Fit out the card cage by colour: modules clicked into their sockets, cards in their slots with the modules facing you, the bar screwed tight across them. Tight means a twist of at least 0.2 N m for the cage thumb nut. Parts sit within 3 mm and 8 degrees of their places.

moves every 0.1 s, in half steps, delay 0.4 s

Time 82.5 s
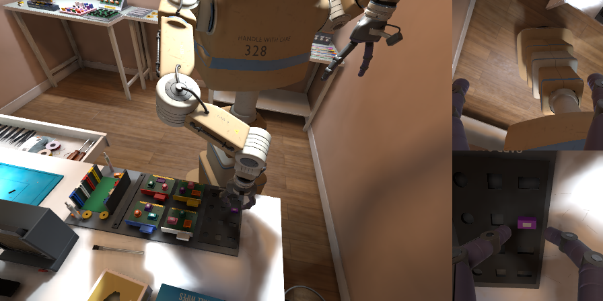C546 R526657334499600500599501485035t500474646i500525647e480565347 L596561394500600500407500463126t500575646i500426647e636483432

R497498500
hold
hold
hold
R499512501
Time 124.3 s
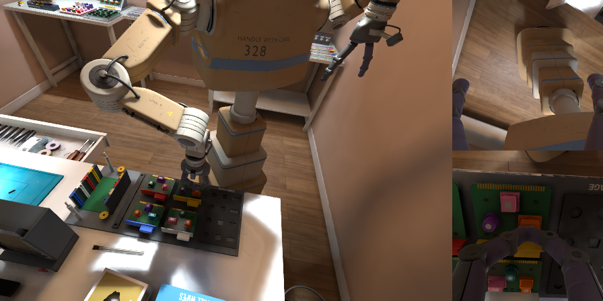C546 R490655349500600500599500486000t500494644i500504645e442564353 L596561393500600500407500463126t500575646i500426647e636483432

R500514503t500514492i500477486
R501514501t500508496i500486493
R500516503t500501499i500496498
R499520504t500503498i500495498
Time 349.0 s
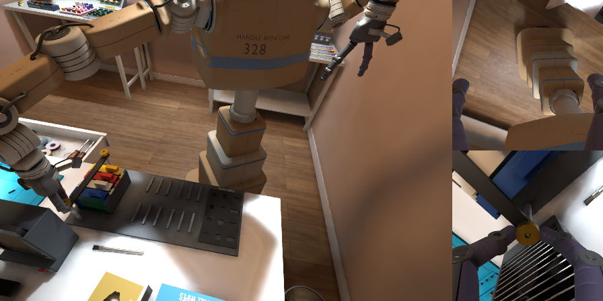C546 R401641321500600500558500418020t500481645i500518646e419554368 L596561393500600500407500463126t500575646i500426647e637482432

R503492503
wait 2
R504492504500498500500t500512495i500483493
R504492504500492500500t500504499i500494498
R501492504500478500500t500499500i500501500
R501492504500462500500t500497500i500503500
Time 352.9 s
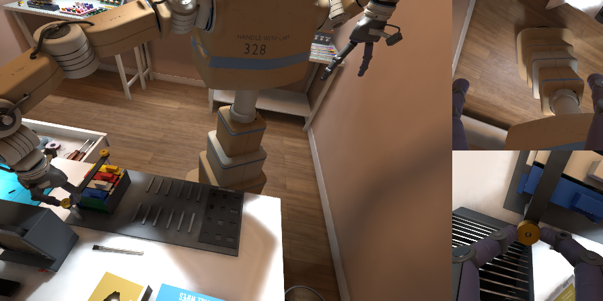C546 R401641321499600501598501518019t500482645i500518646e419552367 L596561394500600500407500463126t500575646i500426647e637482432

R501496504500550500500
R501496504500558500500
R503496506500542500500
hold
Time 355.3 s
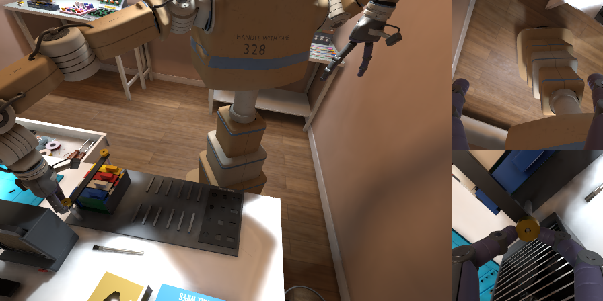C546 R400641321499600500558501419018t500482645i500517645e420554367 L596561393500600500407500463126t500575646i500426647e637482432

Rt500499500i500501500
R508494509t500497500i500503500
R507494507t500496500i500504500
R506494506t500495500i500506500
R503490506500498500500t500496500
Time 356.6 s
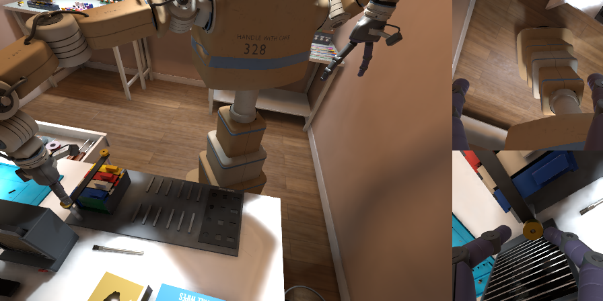C546 R402635326499600500579501439035t500474646i500526647e414549373 L596561393500600500407500463126t500575646i500426647e637482432

R509496547499386499500
R509496547500386500500
R507496547500384500500
R507498547500386500500
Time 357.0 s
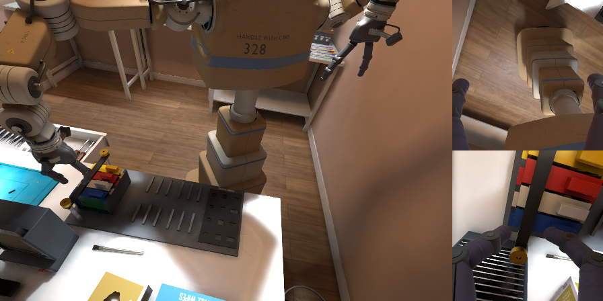C546 R403634336499600500599501516035t500474646i500526647e407538382 L596561394500600500407500463126t500575646i500426647e637482432

R507498547499384499500e498472516
R507498547499384499500
R508496545500386500500
R508496548500384500500
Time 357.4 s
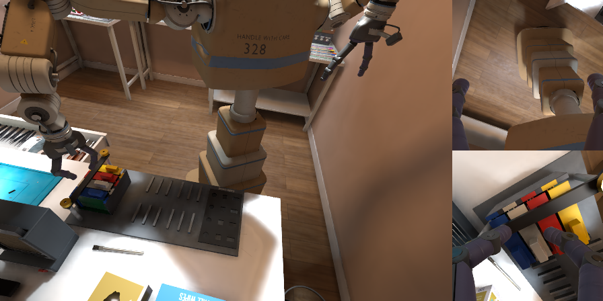C546 R405634344499600500564501577035t500474646i500526647e406529387 L596561394500600500407500463126t500575646i500426647e637482432

R507496547500384500500
R508498545500386500500
R508498545500384500500
R508498545500386500500
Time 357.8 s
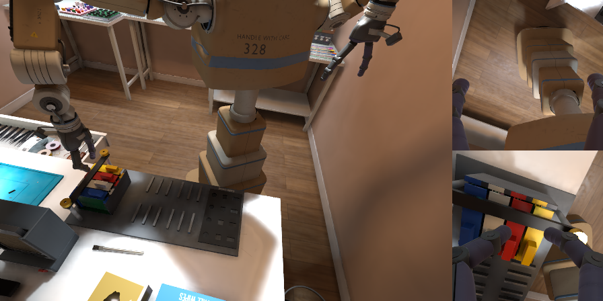C546 R406634354500600500477500597035t500474646i500526647e406522390 L596561394500600500407500463126t500575646i500426647e636482432

R505502545500386500500
R507510544500392500500
R505520528500430500500
R504528516500468500500
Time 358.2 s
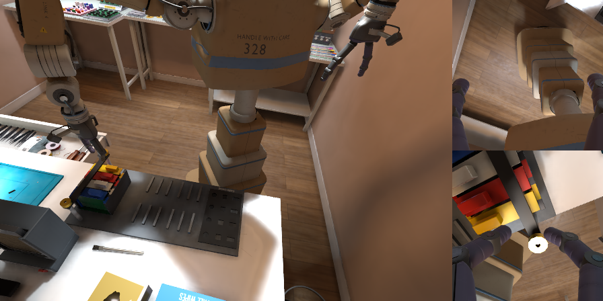C546 R408635363500600500413500550035t500474646i500526647e407516391 L596561394500600500407500463126t500575646i500426647e636482432

R501520507500490500500
R500506503
hold
hold
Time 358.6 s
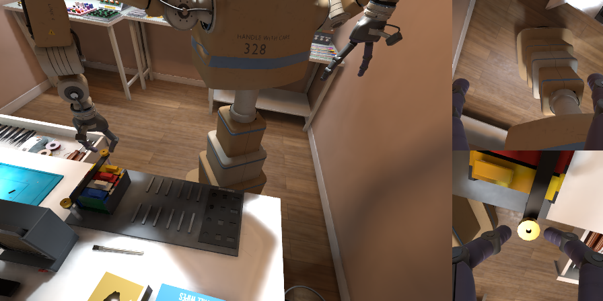C546 R409637370500600500400500491035t500474646i500526647e408514390 L596561394500600500407500463126t500575646i500426647e636482432

hold
hold
R501498501
R500498500
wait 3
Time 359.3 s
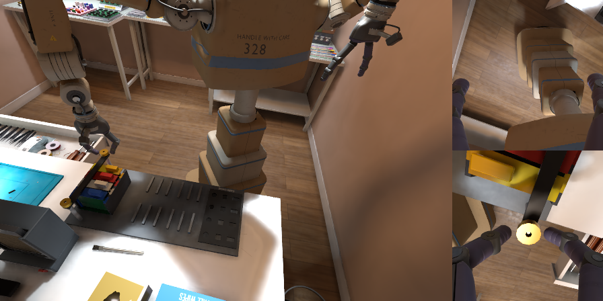C546 R409640371500600500401500487035t500474646i500526647e408516389 L596561394500600500407500463126t500575646i500426647e636482432

R501496501500504500500t500504500i500495500
R501496501500510500500
R501498501500520500500t500504500i500495500
R501498504500538500500t500504500i500495500
R501498504500570500500t500504500i500495500e493506513
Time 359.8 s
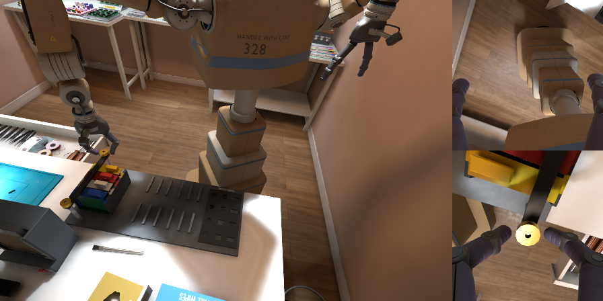C546 R409640370500600500401500487035t500474646i500526647e408517389 L596561394500600500407500463126t500575646i500426647e636482432

R501496501500602500500t500504500i500499500
R501496501500620500500t500502499i500495498
R500498503500620500500t500507497i500485494
R500498503500620500500t500513494i500477490
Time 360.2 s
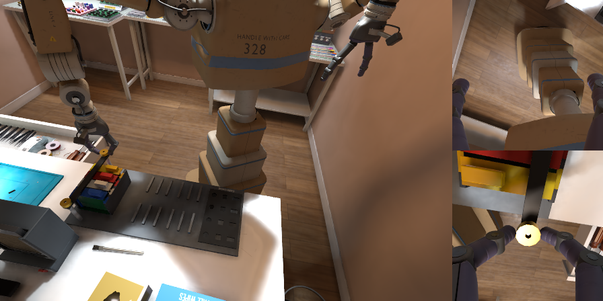C546 R409640370500600501400500508024t500480646i500520647e408517389 L596561393500600500407500463126t500575646i500426647e636482432

R503496503500620500500t500515494i500475490
R503496503500624500500i500476490
R501496501500622500500i500477490
R501496501501622501500
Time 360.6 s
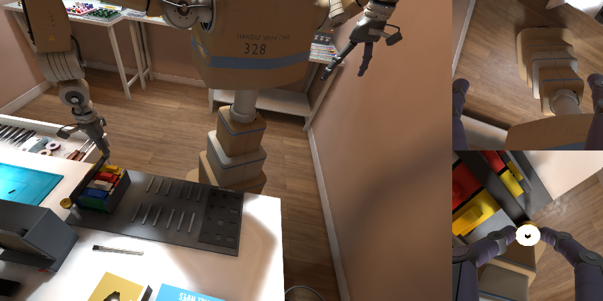C546 R409641370500600500438500579021t500481645i500519646e406518392 L596561394500600500407500463126t500575646i500426647e636482432

R501496501501622501500t500515494
R501496501500620500500
R501496501499620501500e493510515
R501496501500624500500
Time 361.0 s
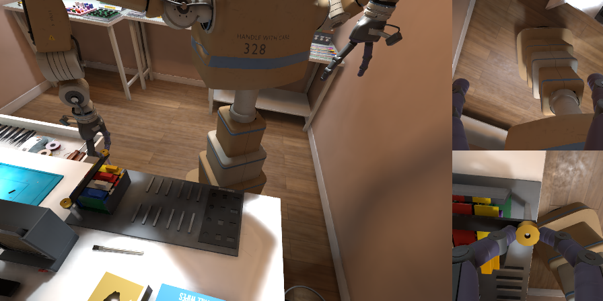C546 R409641370500600500521500598020t500481645i500518646e406519393 L596561394500600500407500463126t500575646i500426647e637482432

R501496501500622500500
R501496501500622500500
R501496501500622500500
R501496501500620500500
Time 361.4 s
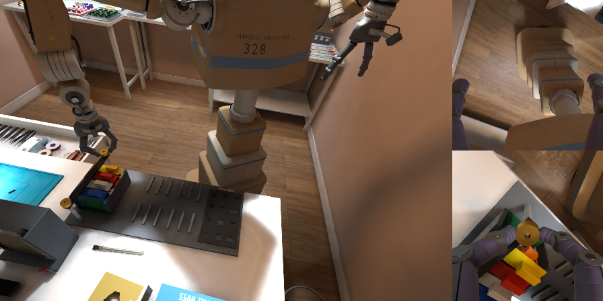C546 R409641370500600500588500547020t500481645i500518646e405520395 L596561394500600500407500463126t500575646i500426647e637482432

R501496501500620500500
R501496501500620500500
R501496501500622500500
R503496503500622500500
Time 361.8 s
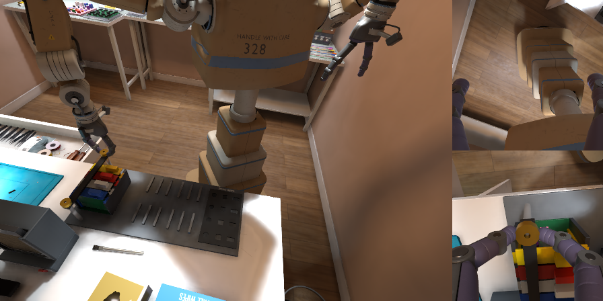C546 R409641370500600500593500462020t500481645i500518646e404521397 L596561394500600500407500463126t500575646i500426647e637482432

R503496503500622500500
R501496501500620500500
R501496501500624500500e496510510
R503496503500622500500
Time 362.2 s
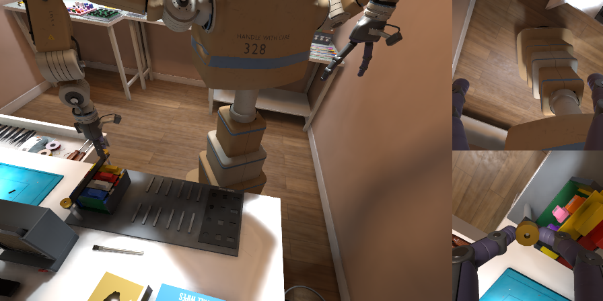C546 R409641370500600500542501409020t500481645i500517646e403522398 L596561394500600500407500463126t500575646i500426647e637482432

R503496503499616501500
R501496501500574500500
R501496501500528500500
hold
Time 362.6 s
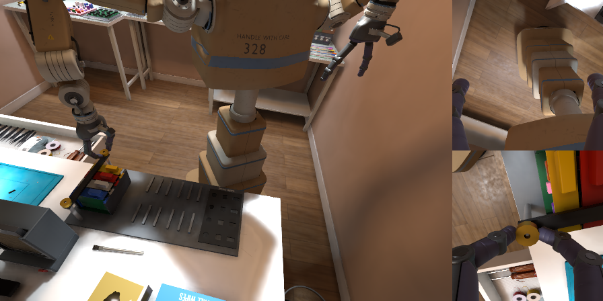C546 R409641370500600501448501414020t500481645i500518646e403523399 L596561394500600500407500463126t500575646i500426647e637482432

hold
R503496503500494500500t500511496i500483494
R503496503500482500500t500504499i500494498
R501496501500446500500t500499500i500501500
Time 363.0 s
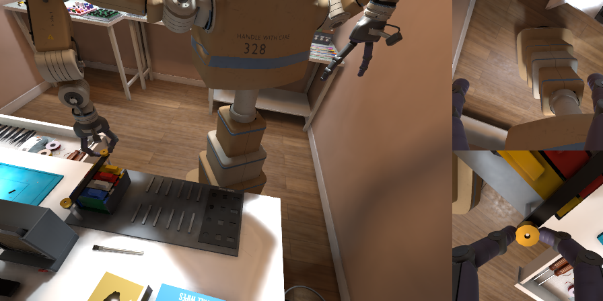C546 R409641370500600501417500445020t500481645i500518646e403524400 L596561394500600500407500463126t500575646i500426647e637482432

R501496501500408500500t500497500i500503500
R501496504500388500500t500496500i500504500
R501498504500382500500
R500498503499382499500e501500496
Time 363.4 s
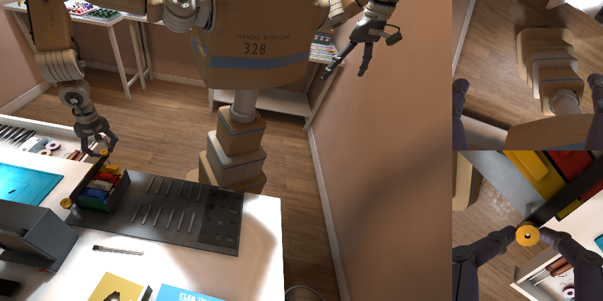C546 R409641370500600501422500437021t500481645i500519646e403524400 L596561394500600500407500463126t500575646i500426647e637482432

R500496503499384499500t500499500i500502500
R500496503500382500500t500499500i500502500
R500496503500380500500
R501498501500382500500
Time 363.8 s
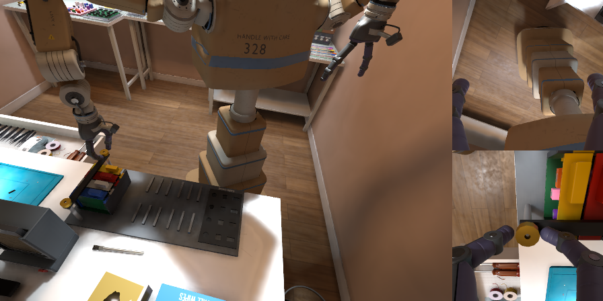C546 R409641370500600501491501400029t500477646i500522647e403523399 L596561394500600500407500463126t500575646i500426647e637482432

R500498503499384501500t500499500
R501498504499382501500
R501496504500382500500
R501496501500384500500e501500496
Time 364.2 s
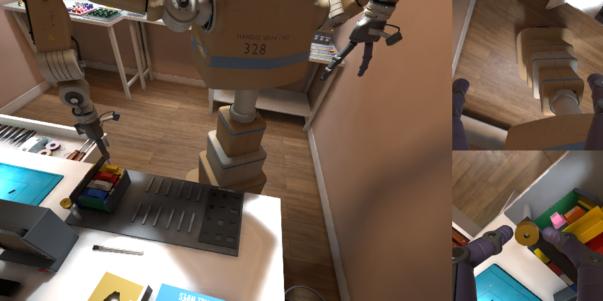C546 R409641370500600501568500427032t500476646i500524647e404522397 L596561394500600500407500463126t500575646i500426647e636482432

R501496501500382500500
R500496503500384500500
R500496503500382500500
R501496501500382500500
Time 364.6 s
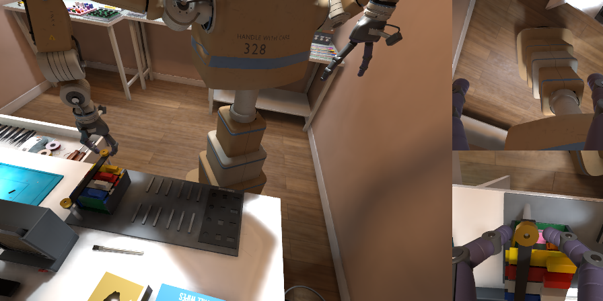C546 R409641371500600500600500502033t500475646i500524647e404521396 L596561394500600500407500463126t500575646i500426647e636482432

R501498501500382500500
R500498503499382499500
R500498503499382499500
R501496504499382501500e501498496
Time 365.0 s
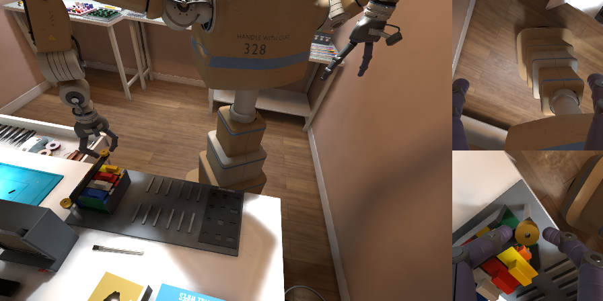C546 R409641370500600500565500576033t500475646i500524647e405520394 L596561394500600500407500463126t500575646i500426647e636482432

R503496503499384501500
R501496501500384500500
R500496503500384500500
R500496503500382500500
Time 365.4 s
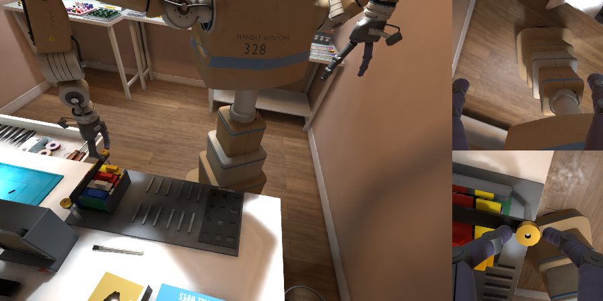C546 R409641370500600500486500599033t500475646i500524647e406519392 L596561394500600500407500463126t500575646i500426647e636482432

R500498503500380500500
R500498503500382500500
R503498503499390499500
R503496503499430499500
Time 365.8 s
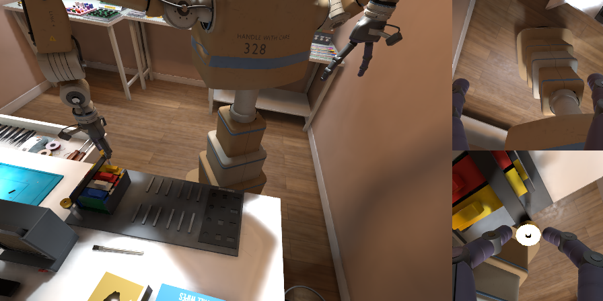C546 R409641370500600500418500557033t500475646i500524647e406518391 L596561393500600500407500463126t500575646i500426647e637482432

R501496501500472500500
hold
R500498503500500500500
hold
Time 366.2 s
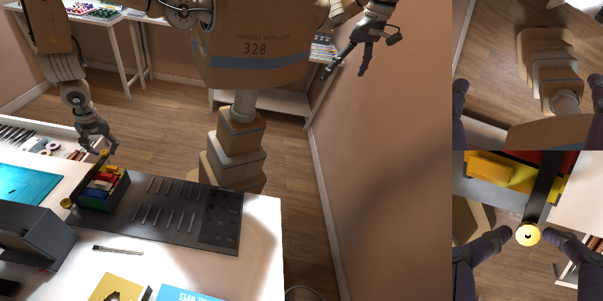C546 R409641370500600500402500481033t500475646i500524647e408517389 L596561394500600500407500463126t500575646i500426647e636482432

hold
R503496503500504500500t500504500i500495500
R503496503500510500500
R501496501500522500500t500504500i500495500
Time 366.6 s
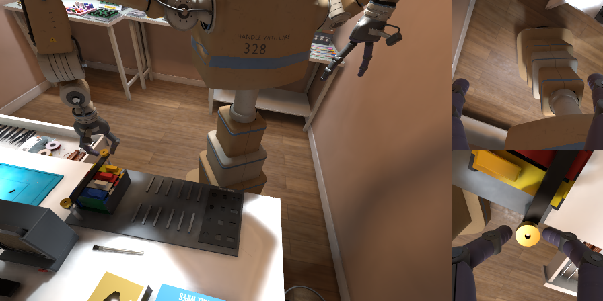C546 R409641370500600500403500476033t500475646i500524647e408517388 L596561394500600500407500463126t500575646i500426647e636482432

R500496503500538500500t500504500i500495500
R501498504500572500500t500504501i500500499
R501498504500604500500t500504501i500501500e493508513
R501498501500620500500t500503499i500493498
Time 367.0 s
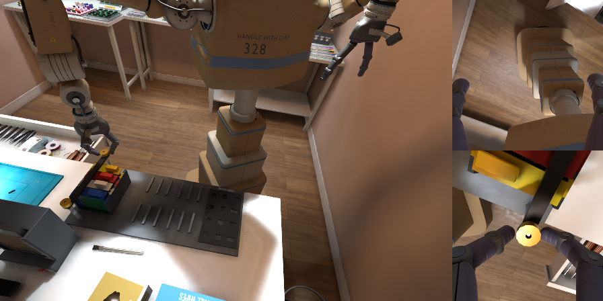C546 R409641370500600500402500481026t500478646i500521647e408517389 L596561394500600500407500463126t500575646i500426647e636482432

R500496503500622500500t500508496i500482494
R500496503501624501500t500513493i500474489
R501496501501626501500t500515493i500475489
R501496501499626501500t500516494i500476490
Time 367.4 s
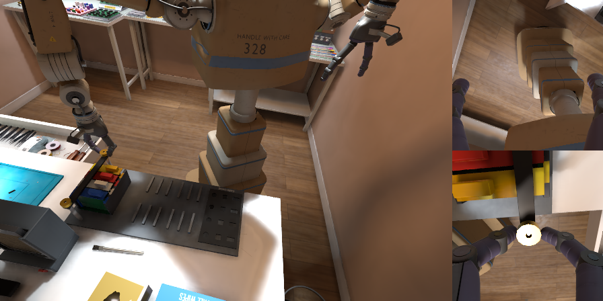C546 R409641370501600500407500536024t500481647i500521647e407518390 L596561394500600500407500463126t500575646i500426647e637482432

R501496501499626501500
R500496503500626500500
R500496503500624500500
R500496503500622500500e493510515
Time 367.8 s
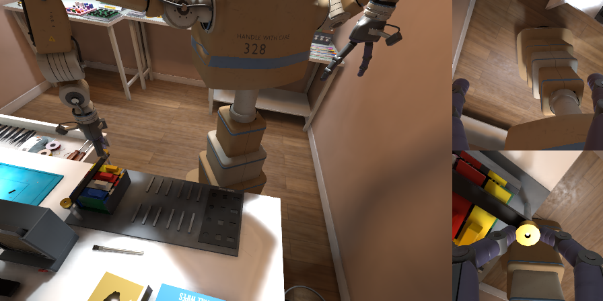C546 R409641370500600501459499591020t500482645i500518646e406519392 L596561393500600500407500463126t500575646i500426647e636482432

R500496503501626501500
R500496503500624500500
R501496504500624500500
R501496504500626500500
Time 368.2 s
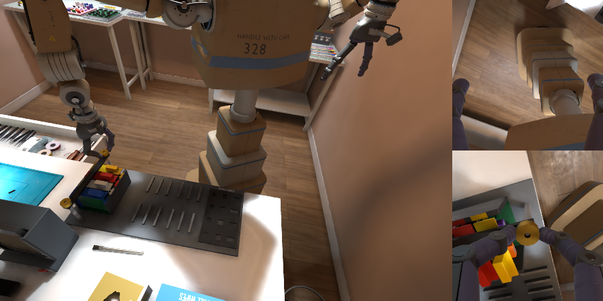C546 R409641370500600500555500584020t500481646i500518646e405519393 L596561393500600500407500463126t500575646i500426647e637482432

R501496504500628500500
R501496504500624500500
R501496504501622499500
R501496504501624499500
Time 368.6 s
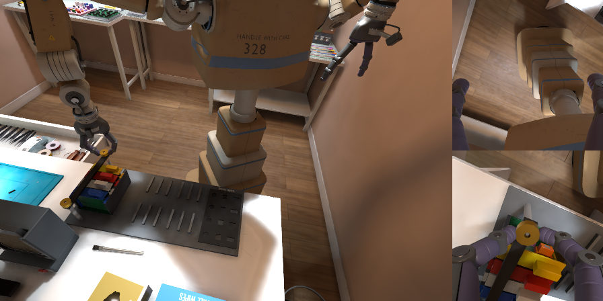C546 R409641370500600500599500510020t500481646i500518646e404521396 L596561393500600500407500463126t500575646i500426647e637482432

R501496504500624500500
R503496503500626500500
R504496504500626500500e496510510
R503496503500622500500
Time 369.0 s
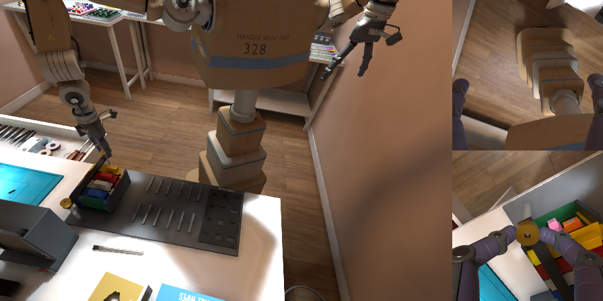C546 R408641370500600500571500430020t500482646i500518646e404522397 L596561394500600500407500463126t500575646i500426647e637482432

R503496503500624500500
R503496503500626500500
R503496503500618500500
R503496503500576500500
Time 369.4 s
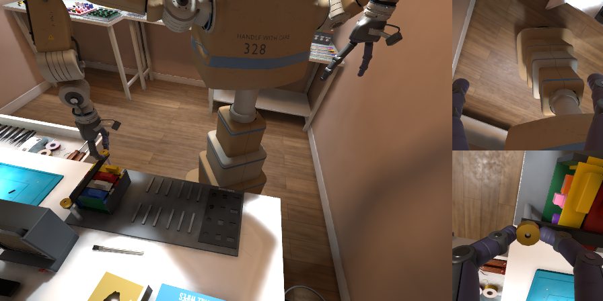C546 R409641371500600500490500400020t500482646i500518646e403523399 L596561394500600500407500463126t500575646i500426647e637482432

R503496503500530500500
hold
hold
R503496503500494500500t500512495i500481493
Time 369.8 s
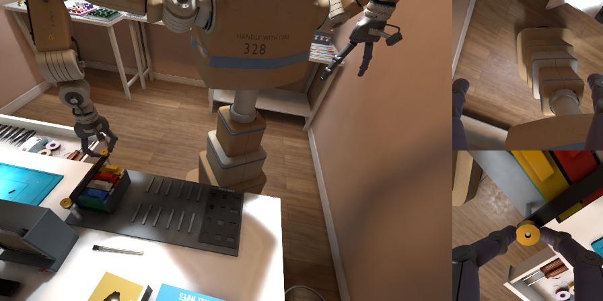C546 R409641371500600500424500435020t500482646i500518646e403524400 L596561394500600500407500463126t500575646i500426647e637482432

R503496503500480500500t500504498i500493498
R503496503500444500500t500499500i500501500
R501496501499406499500t500497500i500503500
R501498501499386499500t500495500i500504500e501498496
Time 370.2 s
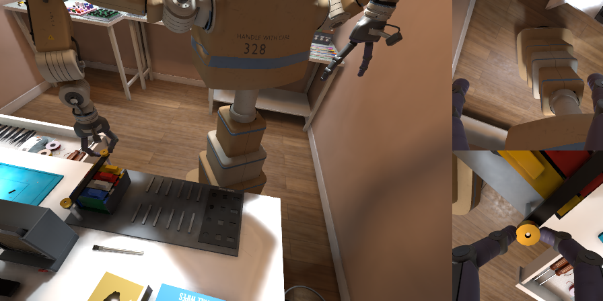C546 R409641371500600501416500445020t500482646i500518646e403524400 L596561393500600500407500463126t500575646i500426647e637482432

R501498501500382500500t500494500i500504499
R500496503500382500500t500496500
R500496503500380500500i500502500
R500496503499382499500
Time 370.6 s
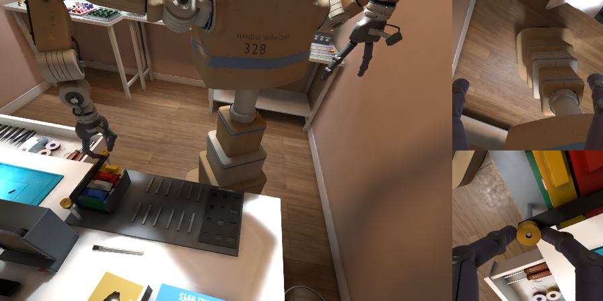C546 R409641371500600500451500413025t500480646i500521647e403523399 L596561394500600500407500463126t500575646i500426647e637482432

R501498501500384500500
R501498501499380501500e500502497
R501498501500384500500
R501496504500382500500i500499500
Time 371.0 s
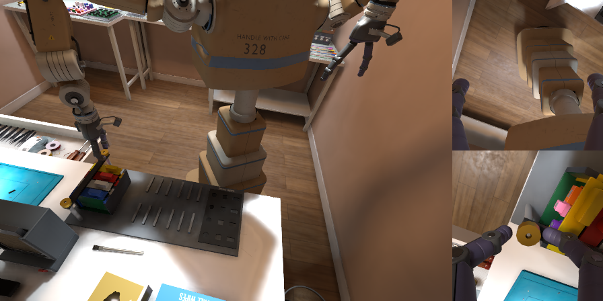C546 R409641371500600501531501405033t500475646i500525646e403523398 L596561394500600500407500463126t500575646i500426647e636482432

R500496503500382500500
R501496501499382499500
R501496501499384499500
R500496503500382500500
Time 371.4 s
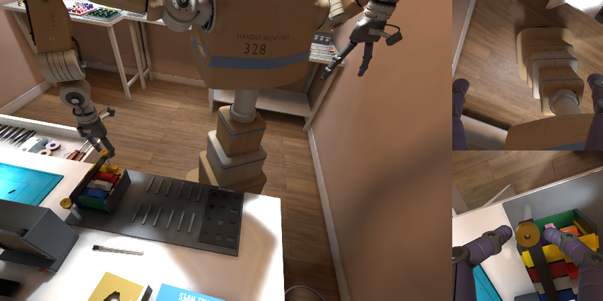C546 R409641371500600501592501461034t500475646i500525647e404522397 L596561394500600500407500463126t500575646i500426647e636482432

R500498503499382501500
R503498503500384500500
R503496503500380500500
R500496503500382500500
